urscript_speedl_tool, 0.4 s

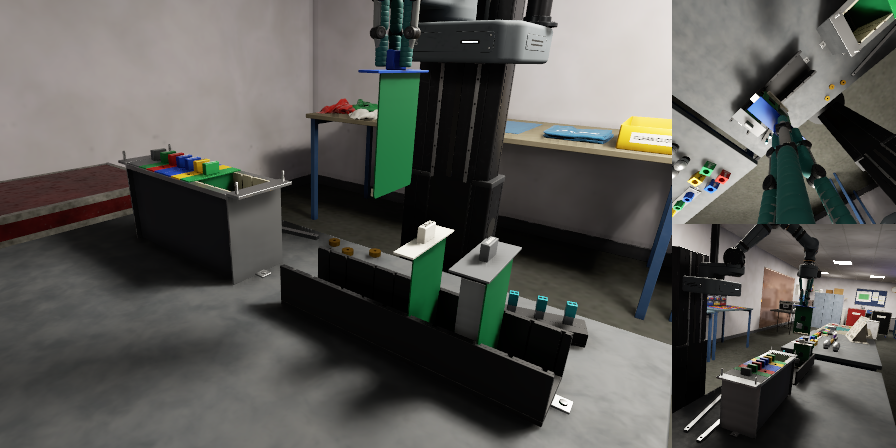R 75 -4 598, 0 100 -1, -79 1 62, 19. Base. Camera 408, 1 36 93, 100 -2 0

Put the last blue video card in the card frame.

speedl(in_tool([0.001, 0.241, 0.000, 0.00, 0.00, 0.00]), a=5)
rq_move(255)
set_base([0.000, 0.000, 0.000])
